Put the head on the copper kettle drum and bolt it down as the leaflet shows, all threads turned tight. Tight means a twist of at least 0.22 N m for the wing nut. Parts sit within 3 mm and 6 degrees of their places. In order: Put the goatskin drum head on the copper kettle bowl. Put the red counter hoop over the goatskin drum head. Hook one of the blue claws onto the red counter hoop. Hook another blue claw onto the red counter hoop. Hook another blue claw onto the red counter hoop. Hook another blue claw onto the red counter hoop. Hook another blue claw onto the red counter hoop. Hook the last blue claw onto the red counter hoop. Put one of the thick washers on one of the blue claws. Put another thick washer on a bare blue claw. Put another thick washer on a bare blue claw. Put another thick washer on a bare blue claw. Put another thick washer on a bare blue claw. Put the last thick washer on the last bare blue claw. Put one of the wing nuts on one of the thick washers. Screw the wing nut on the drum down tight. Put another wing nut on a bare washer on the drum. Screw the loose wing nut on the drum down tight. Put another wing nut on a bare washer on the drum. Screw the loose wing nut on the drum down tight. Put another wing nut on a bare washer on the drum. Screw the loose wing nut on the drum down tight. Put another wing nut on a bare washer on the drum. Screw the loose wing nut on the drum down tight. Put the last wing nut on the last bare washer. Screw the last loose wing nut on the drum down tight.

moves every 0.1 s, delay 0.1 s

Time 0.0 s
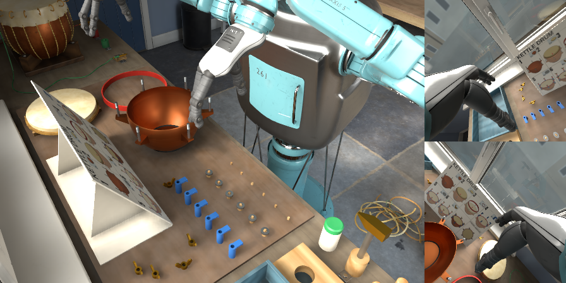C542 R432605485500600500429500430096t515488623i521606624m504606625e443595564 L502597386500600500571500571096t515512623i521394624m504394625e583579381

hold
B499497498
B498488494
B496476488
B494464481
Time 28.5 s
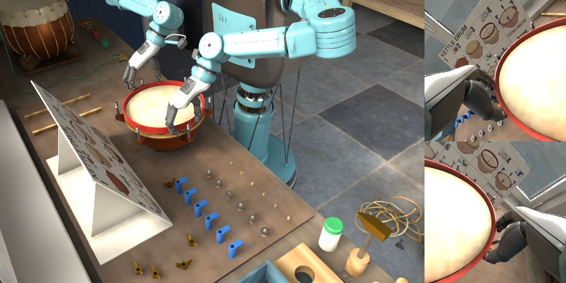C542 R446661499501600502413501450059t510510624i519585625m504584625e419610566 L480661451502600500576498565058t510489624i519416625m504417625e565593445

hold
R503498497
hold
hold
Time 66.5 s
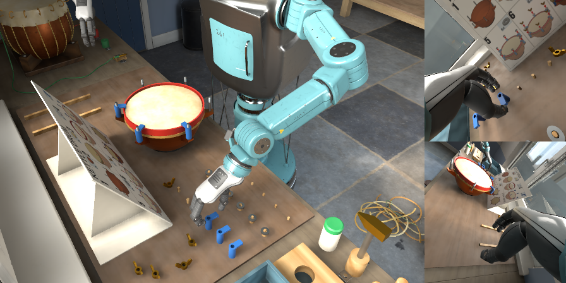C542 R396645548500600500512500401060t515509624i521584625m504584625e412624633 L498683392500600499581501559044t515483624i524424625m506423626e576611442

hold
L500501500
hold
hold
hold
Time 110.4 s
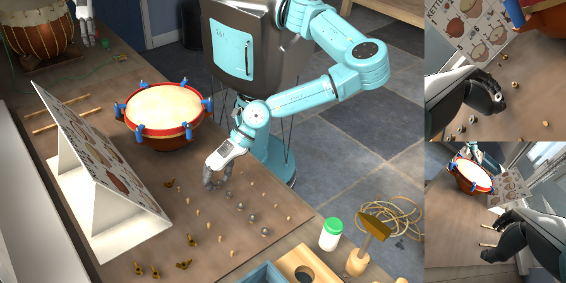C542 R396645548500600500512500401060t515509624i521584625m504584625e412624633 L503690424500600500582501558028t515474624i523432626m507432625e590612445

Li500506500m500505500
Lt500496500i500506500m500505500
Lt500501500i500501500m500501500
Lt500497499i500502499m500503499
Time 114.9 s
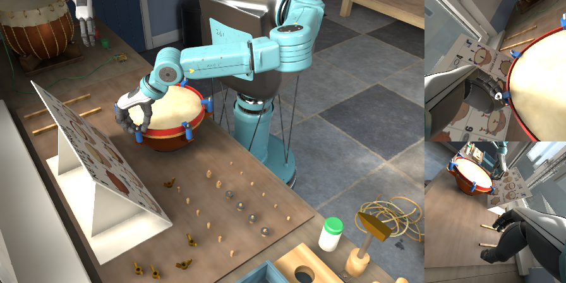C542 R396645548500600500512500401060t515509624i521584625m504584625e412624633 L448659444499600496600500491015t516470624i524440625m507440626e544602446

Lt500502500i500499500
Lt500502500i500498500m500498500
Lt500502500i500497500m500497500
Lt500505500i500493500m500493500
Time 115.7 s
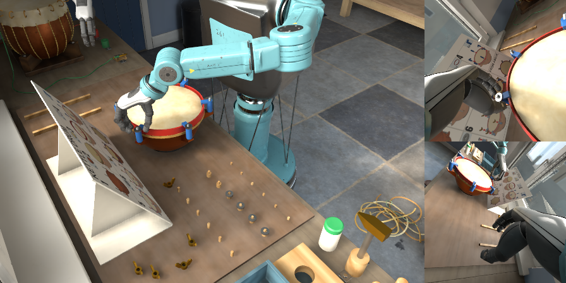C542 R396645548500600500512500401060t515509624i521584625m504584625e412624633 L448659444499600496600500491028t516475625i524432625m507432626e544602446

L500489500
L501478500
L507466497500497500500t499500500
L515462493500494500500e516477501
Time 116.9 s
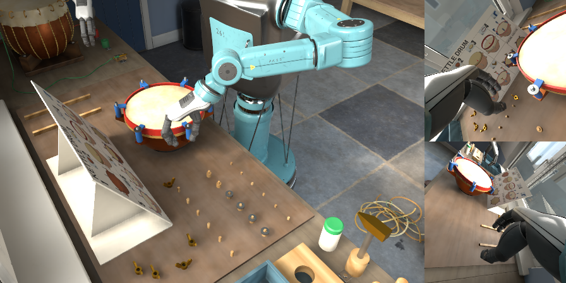C542 R396645548500600500512500401060t515509624i521584625m504584625e413624633 L483656427499600498595502530029t515475625i524432625m507432626e578599444

L545533479501485500500
L540533482501488499500
L532532485501490499500
L524530489500493500500
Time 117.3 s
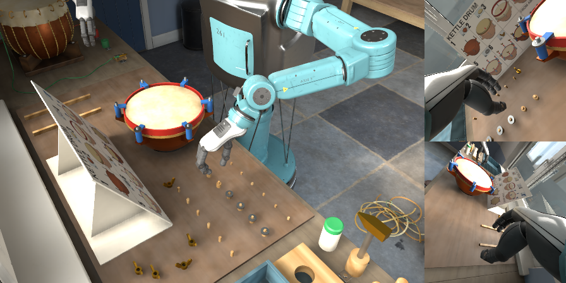C542 R396645548500600500512500401060t515509624i521584625m504584625e413624633 L502670418499600499586501550029t515475625i524432625m507432626e592606447

L514525494500496500500
L506520497500497500500
L501511499
L500504500
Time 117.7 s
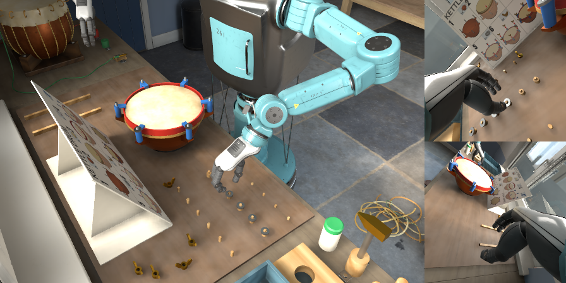C542 R396645548500600500512500401060t515509624i521584625m504584625e413624633 L509681414499600500582501557029t515475625i524432625m507432626e596610448

hold
hold
hold
L500507500e496498498
L501514500
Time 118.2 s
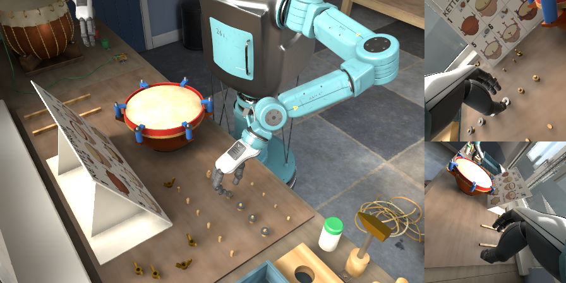C542 R396645548500600500512500401060t515509624i521584625m504584625e413624633 L509682414499600500582501558029t515475625i524432625m507432626e596611448

L501516500
L502514500
L501511500
L500507500
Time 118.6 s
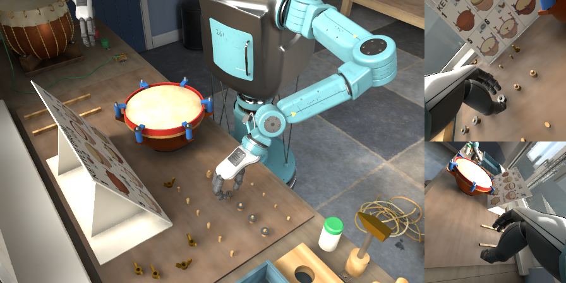C542 R396645548500600500512500401060t515509624i521584625m504584625e412624633 L510688415499600500582501557029t515475625i524432625m507432626e594611447

L500504500
hold
hold
Lt500496500i500503500m500504500
Lt500494500i500505500m500506500
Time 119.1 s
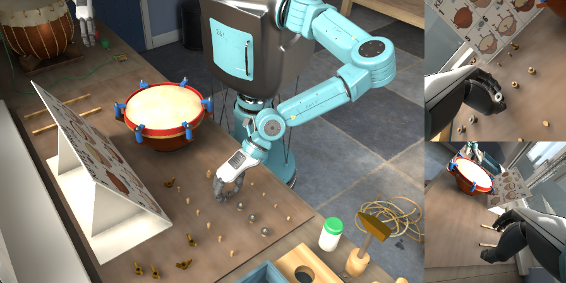C542 R396645548500600500512500401060t515509624i521584625m504584625e412624633 L510690414499600500582501557029t515475625i524432625m507432626e594612447

Lt500494500i500505500m500506500
Lt500495500i500506500m500507499
Lt500495500i500506500
Lt500498499i500501499m500502499
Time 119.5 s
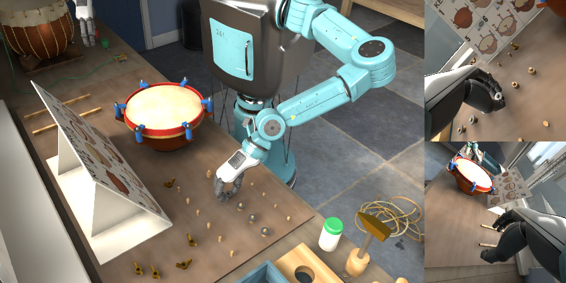C542 R396645548500600500512500401060t515509624i521584625m504584625e412624633 L510690414499600500582501557017t515470625i524437626m507438626e593612447

Lt501495498i499500499m499502499
hold
L500498500t500493499i499503500m500504499
L500490500t500494499
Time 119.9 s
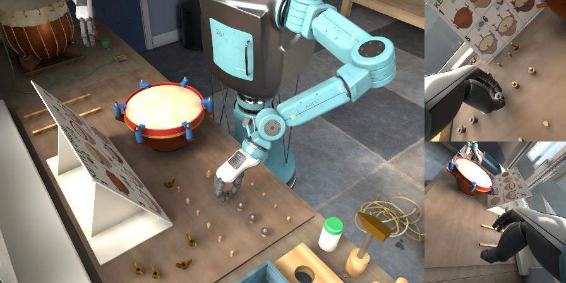C542 R396645548500600500512500401060t515509624i521584625m504584625e412624633 L510690414499600500582501557015t515469624i524438625m506439626e593612447

L499479500
L496467502
L492459505
L482455510500499500500
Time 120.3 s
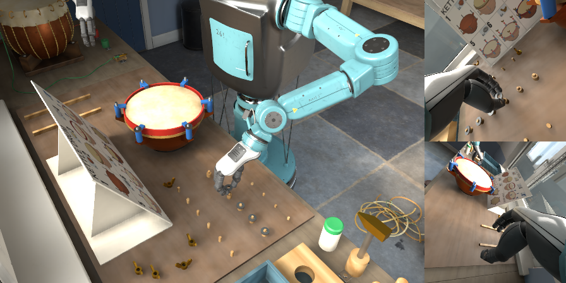C542 R396645548500600500512500401060t515509624i521584625m504584625e412624633 L509682415499600499582501557014t515468625i524439626m507440626e595610448

L473454516500498499500e485482495
L463459522500495499500e473476492
L457465525500492500500
L454473528500489500500
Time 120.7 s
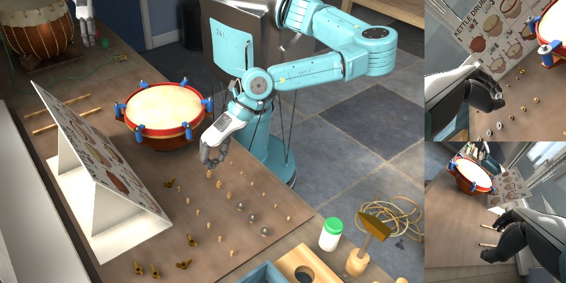C542 R396645548500600500512500401060t515509624i521584625m504584625e412624633 L499663421500600499580501561014t515468625i524439626m507440626e590603446

L452479529500488500500
L450483531500487500500e441478498
L449485532500486500500e437479503
L450486533500485501500e436482509
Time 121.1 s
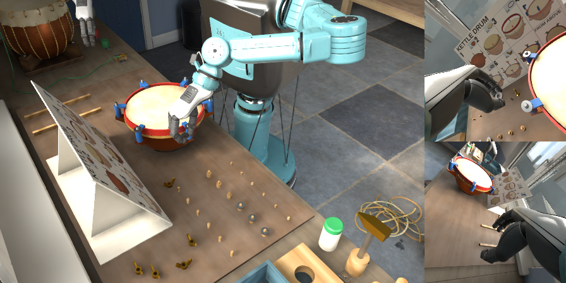C542 R396645548500600501512501401060t515509624i521584625m504584625e413624633 L479654434500600499568500573014t515468625i524439626m507440626e568594444

L450488533500485501500t499494499e437488514
L450487533500486501500e435487521
L451489535500486500500
L451491535500486500500
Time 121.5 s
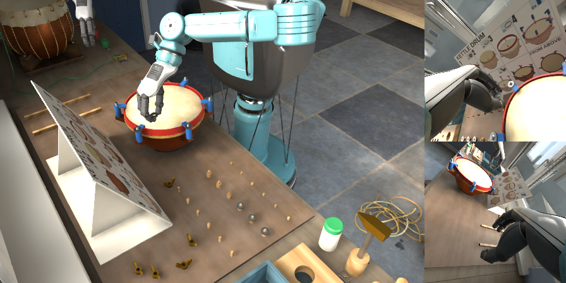C542 R396645548500600500512500401060t515509624i521584625m504584625e412624633 L458648448500600500551501586014t515468625i524439626m507440626e541588451

L452494536500488500500
L455497534500490500500
L460501531499491501500
L469510525499493501500
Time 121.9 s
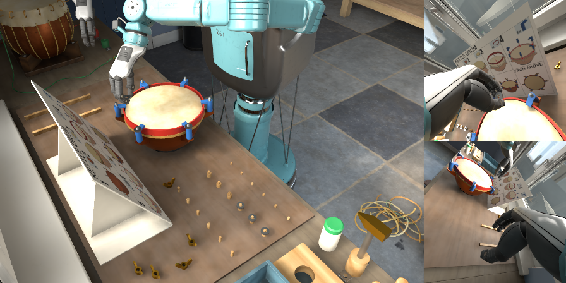C542 R396645548500600501512501401060t515509624i521584625m504584625e412624633 L438645464500600500534500594014t515468625i524439626m507440626e517588466

L478517518500495501500e474523520
L488519509e485527507
L495518503500499500500e494523500
L499511500
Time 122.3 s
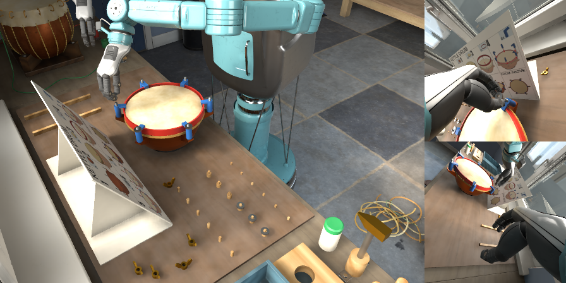C542 R396645548500600500512500401060t515509624i521584625m504584625e412624633 L429651472500600500526500596014t515468625i524439626m507440626e506597475

hold
hold
hold
L502502499500500501500
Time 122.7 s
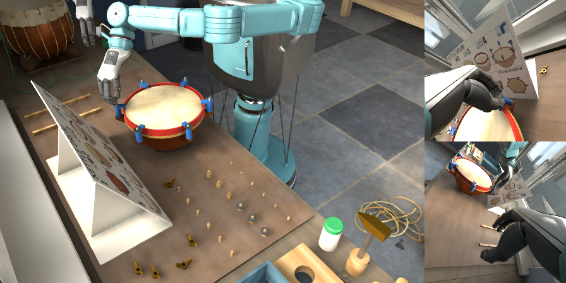C542 R396645548500600500512500401060t515509624i521584625m504584625e412624633 L428654472500600499526501597014t515468625i524439626m507440626e505600475

L503504499e504507494
L503504499501500501500e502510494
L501504500e500508497
L500504500e500507498
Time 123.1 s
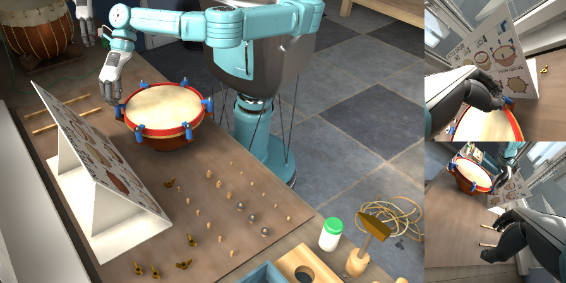C542 R396645548500600500512500401060t515509624i521584625m504584625e413624633 L429655472499600500526500597014t515468625i524439626m507440626e506602473

L500505500e499508499
L500505500e499509499
L500505500e499510499
L500506500e499507500
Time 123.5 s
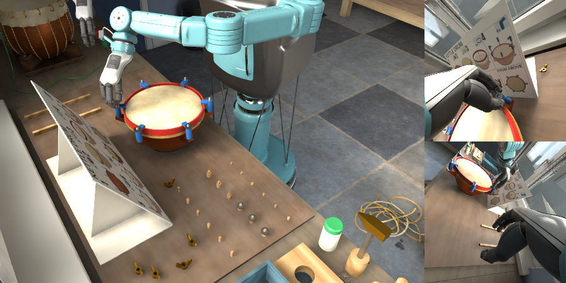C542 R396645548500600500512500401060t515509624i521584625m504584625e412624633 L429657472499600500526500597014t515468625i524439626m507440626e506605472

L500504500
hold
hold
hold
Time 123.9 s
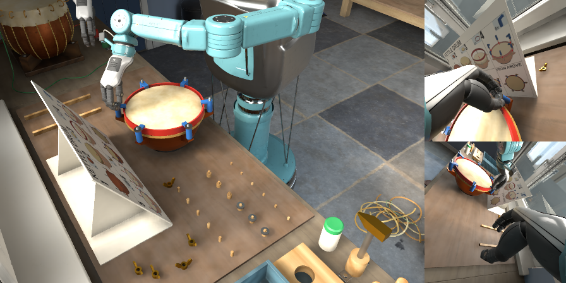C542 R396645548500600500512500401060t515509624i521584625m504584625e413624633 L429658472499600500526500597014t515468625i524439626m507440626e506607472

L500500500
hold
Lt500497499i500502499m500502499
Lt501500500i500501500m500501500
Lt500501500i500499500m500499500
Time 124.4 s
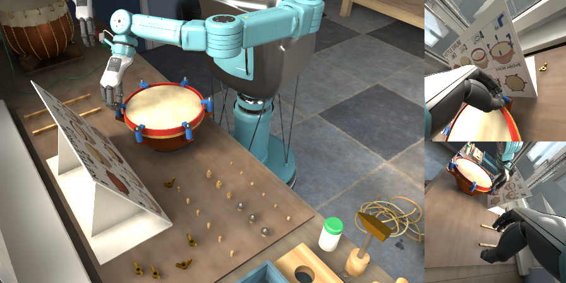C542 R396645548500600500512500401060t515509624i521584625m504584625e413624633 L429659472499600500526500597015t514469625i524439626m507440626e506607472

Lt500501500i500498500m500498500
Lt500502500i500497500m500497500
Lt500503500i500496500m500497500
Lt500506500i500494500m500493500
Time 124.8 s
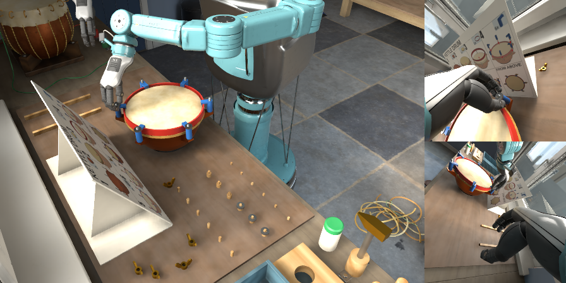C542 R396645548500600500512500401060t515509624i521584625m504584625e413624633 L429659472499600500526500597019t515471625i524437626m507437626e506607472

Lt500504500
Lt500502499m500496499
hold
hold
hold
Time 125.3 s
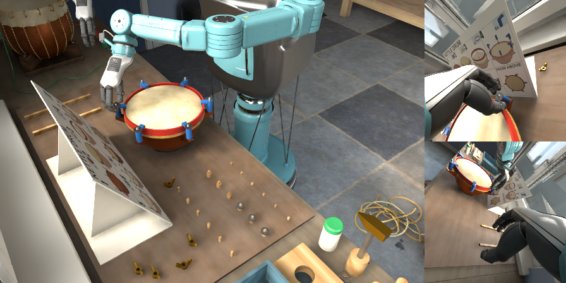C542 R396645548500600500512500401060t515509624i521584625m504584625e413624633 L429658472499600500526500597029t515475624i524431626m507431625e506607472

L500494500
L500484500
L501472499
L504462497500502500500
